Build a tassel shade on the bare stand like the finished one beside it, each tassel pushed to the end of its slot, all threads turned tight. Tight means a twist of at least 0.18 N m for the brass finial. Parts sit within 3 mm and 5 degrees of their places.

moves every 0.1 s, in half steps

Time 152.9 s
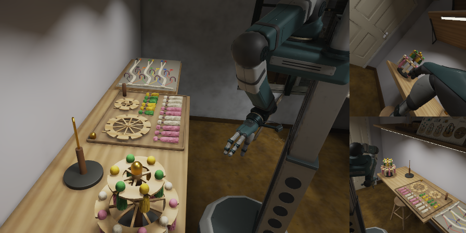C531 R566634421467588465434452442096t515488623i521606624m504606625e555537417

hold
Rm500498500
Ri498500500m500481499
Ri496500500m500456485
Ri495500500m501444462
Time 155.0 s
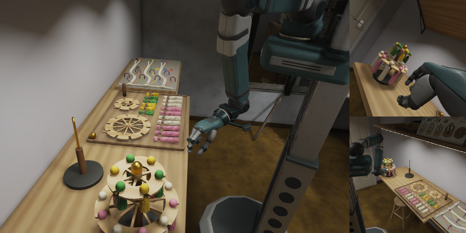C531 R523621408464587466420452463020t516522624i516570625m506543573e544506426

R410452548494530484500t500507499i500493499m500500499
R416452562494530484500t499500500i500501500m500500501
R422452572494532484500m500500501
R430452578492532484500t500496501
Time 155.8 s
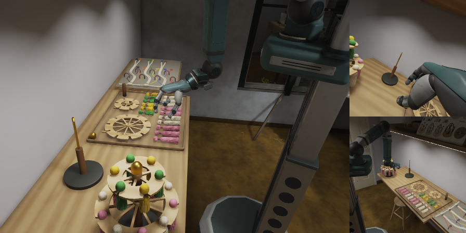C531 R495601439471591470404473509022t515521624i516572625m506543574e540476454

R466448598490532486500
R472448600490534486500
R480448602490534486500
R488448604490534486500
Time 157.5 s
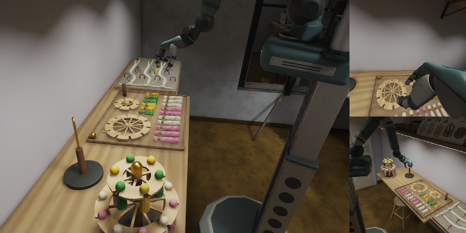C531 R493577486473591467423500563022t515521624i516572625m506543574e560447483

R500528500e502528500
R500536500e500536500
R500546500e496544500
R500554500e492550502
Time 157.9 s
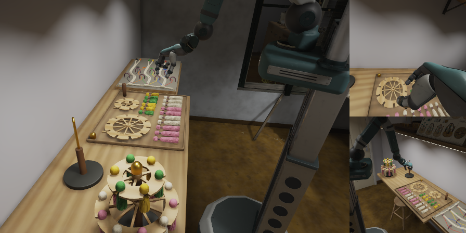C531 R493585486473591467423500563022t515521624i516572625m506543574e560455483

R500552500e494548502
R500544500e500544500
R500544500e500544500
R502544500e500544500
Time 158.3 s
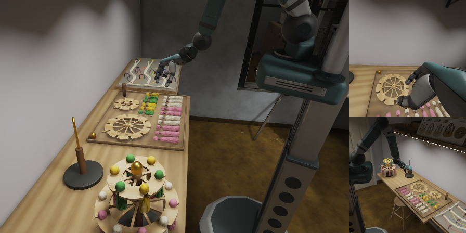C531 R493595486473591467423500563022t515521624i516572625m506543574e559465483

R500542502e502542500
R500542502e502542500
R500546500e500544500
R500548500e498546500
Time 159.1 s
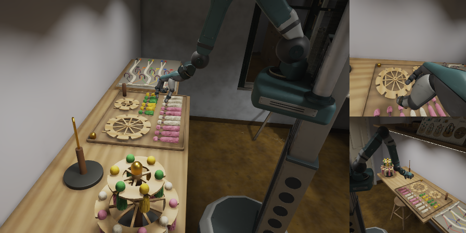C531 R493614486473591467423500563022t515521624i516572625m506543574e559483483

R500544500e500544500
R500544500e502544500
R500546500e500546500
R500544500e502544500
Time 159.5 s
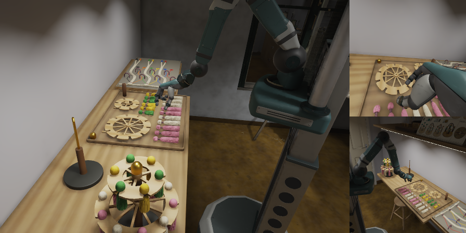C531 R493623486473591467423500563022t515521624i516572625m506543574e559493483

R500544500e502544500
R502544500e502544500
R500544502e500544500
R500542502e500542500
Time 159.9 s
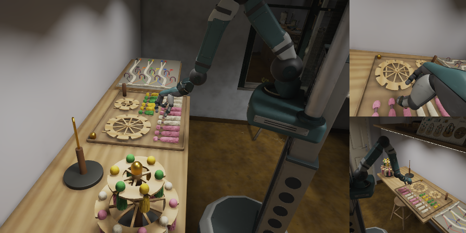C531 R493633487473591467423500563022t515521624i516572625m506543574e559502483

R500542500e500542500
R500536500e506538498
R500526500e510530498
R500516500e508518498
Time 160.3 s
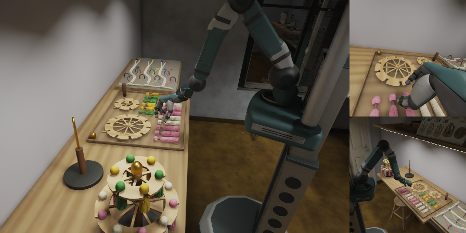C531 R493639486473591467423500563022t515521624i516572625m506543574e560510483

hold
hold
hold
R482502504
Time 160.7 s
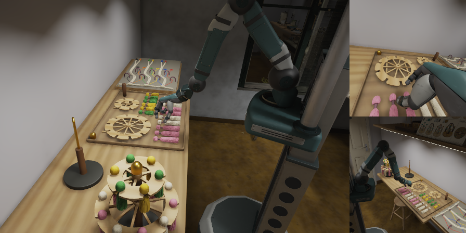C531 R492640486473591467423500563022t515521624i516572625m506543574e561511483

R460502508
R434502512
R414502514
R406502516
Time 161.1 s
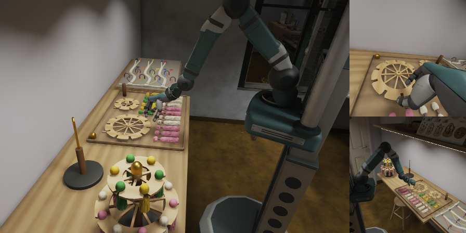C531 R478640489473591467423500563022t515521624i516572625m506543574e556514483

R404502516500500500500
R406500516
R410500516
R426500514
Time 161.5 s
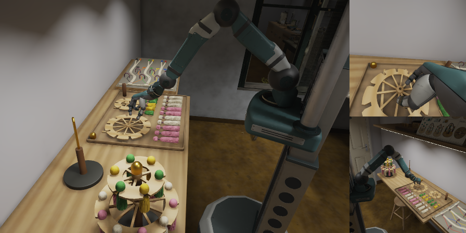C531 R459640492474591467422501563022t515521624i516572625m506543574e549522484

R446500510
R470500506
hold
hold
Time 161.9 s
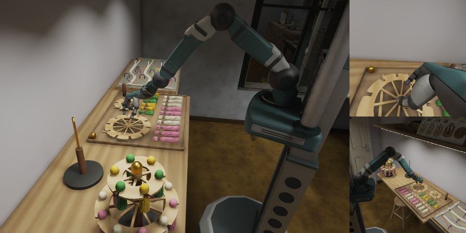C531 R453640493473591467422500563022t515521624i516572625m506543574e546526485

hold
hold
R500514500
R502528498
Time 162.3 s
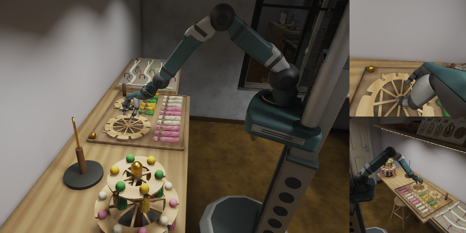C531 R453642493473591467423500563022t515521624i516572625m506543574e546526485

R502542498
R500548500
R500546500
R500536500
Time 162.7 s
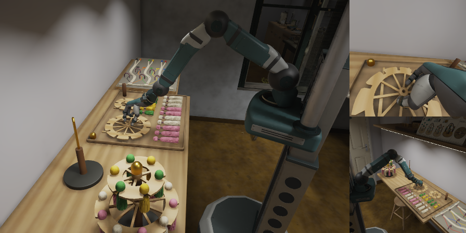C531 R453651492473591467422500563022t515521624i516572625m506543574e542532486

R500524500500500500500
R502516500
R500508500
hold
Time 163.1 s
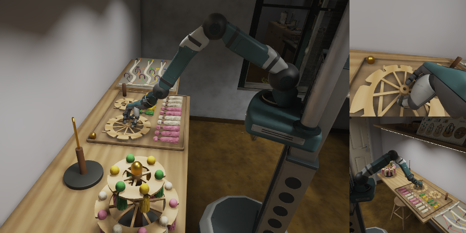C531 R453653492473590467422500563022t515521624i516572625m506543574e541535486

Ri499501501
hold
Rt500506500i499497501
Ri500495500
Ri500494500
Rt500505500i500493499
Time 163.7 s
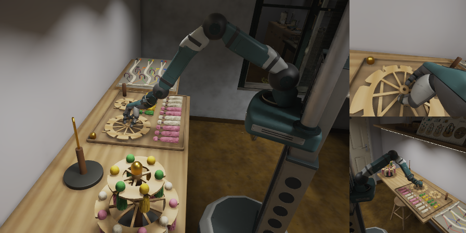C531 R453653493473590467422500563016t515526624i516570626m506543574e541535486

Rt500504500i500493499
Rt500504500i500493499
R502506498t500499500
Ri500494500
Rt499502499i500498499
Rt500509498i501493498m500500499
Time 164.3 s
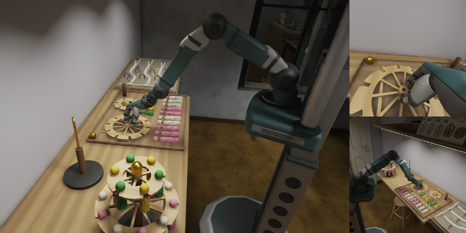C531 R453653493473590467423500563013t516527625i515566626m506543574e541535486

Rt501515496i502487496m500500497
Rt500517495i502483495
Rm500500497
Rm500500497
Rm500500497
Rm500500497
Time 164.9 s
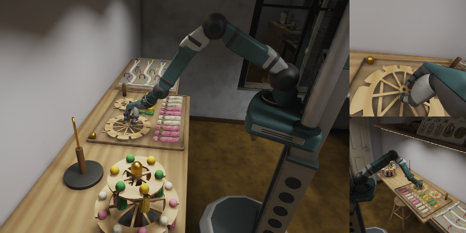C531 R453653493473590467423500563010t516529624i515565625m506544569e541535486

hold
R502504498m500500497
R502494498
R502480496
R496454488500498500500t502515496m500500497
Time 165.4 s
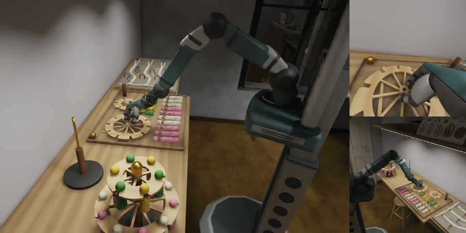C531 R453652492473591467422500563010t515530624i515565625m507544566e542534486

R492432478500496500500
R486418460500492498500
R480412444500490498500m500501498
R478412436500488500500
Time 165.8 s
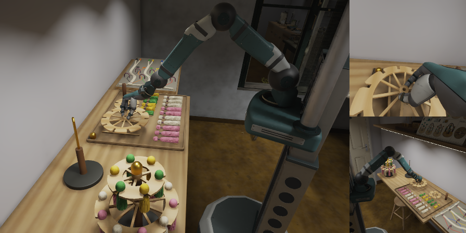C531 R451636485475591466420501559010t515529624i515564625m507544563e547524481

R478412432500488500500
R482412430500488500500
R482412428500488500500
R482414426500488500500
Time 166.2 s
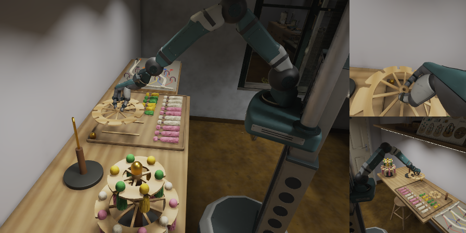C531 R447618471478591464415500552010t516529624i515564625m507545562e553517475

R482416426500488500500
R482418424500488500500
R480420420500488500500
R478426416500486500500
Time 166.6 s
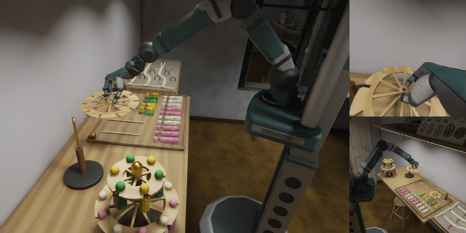C531 R443601456482591462410501544010t516529624i515564625m507545562e557513470

R474430414500486500500
R470440408500486500500
R466450404498486500500
R460466402498486500500
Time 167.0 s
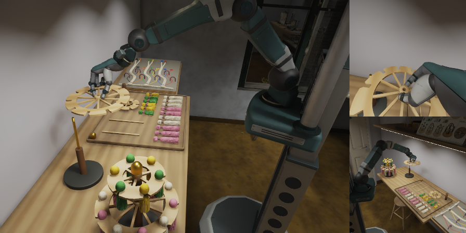C531 R437588438486591461406501535010t516529624i515564625m507545562e556515464

R454480400500486502500
R450494398500486502500
R454502402498488502500
R468518426498492500500
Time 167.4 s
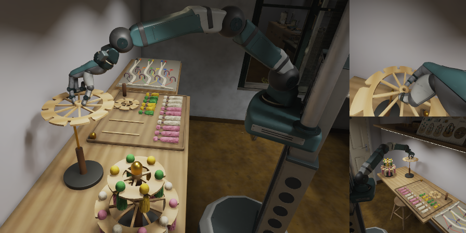C531 R428586417490591459403501526010t516529624i515564625m507545562e547527456

R482528456
R492522482500498502500
hold
R502500500
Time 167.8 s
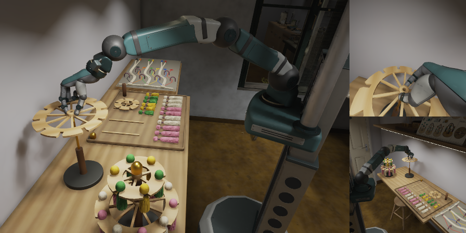C531 R425590411491591459403501523010t516529624i515564625m507545562e543533453

hold
hold
hold
R500502502496502502500
R500504504494506502500
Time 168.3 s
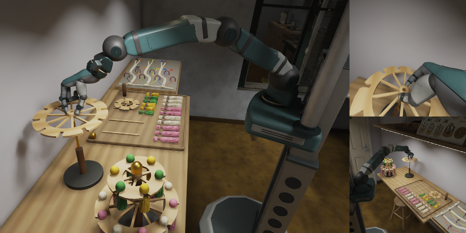C531 R425591411490590458403500524010t516529624i515564625m507545562e544533453

R502506506494506502500
R502508506494506502500
R502510504
R500510502
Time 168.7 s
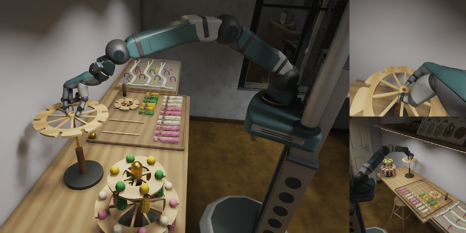C531 R425592412487588455404500528010t516529624i515564625m507545562e545531454

R500510500
R500510500
R500508500
R500506502
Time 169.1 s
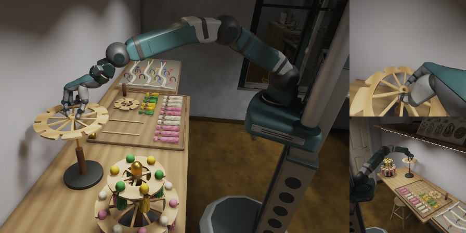C531 R425594412487588455404500528010t516529624i515564625m507545562e544532454

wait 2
R500500500
hold
R500502500
R500512500
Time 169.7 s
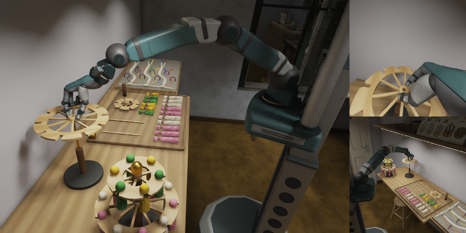C531 R425595412487588455404500528010t516529624i515564625m507545562e544532454

R500528500
R500546500
R500558502t500516495
R500562502
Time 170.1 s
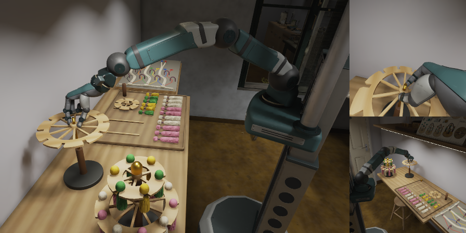C531 R425603412487588455404500528010t516529624i515564625m507545562e543535453

R502564502
R502566502
R500564500
R500558500
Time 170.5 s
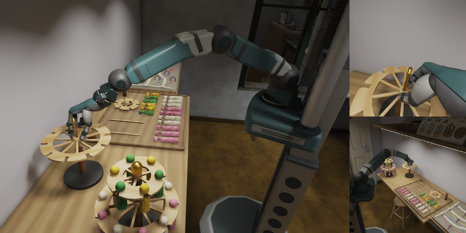C531 R425617412487588455404500528010t515529624i515564625m507545562e540540453

R500548502
R500530502
R502516502t501513496i502488496
R500506502
